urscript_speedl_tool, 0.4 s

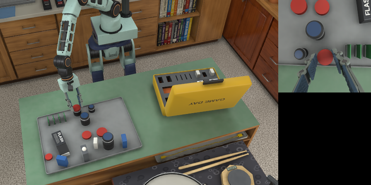R -322 1335 1110, 15 97 -21, -82 0 -57, 42. Base. Camera 2294, 2 74 67, 100 -2 0

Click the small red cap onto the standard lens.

speedl(in_tool([0.000, 0.000, 0.000, 0.00, 0.00, 0.00]), a=5)
rq_move(193)
set_base([0.000, 0.000, 0.000])
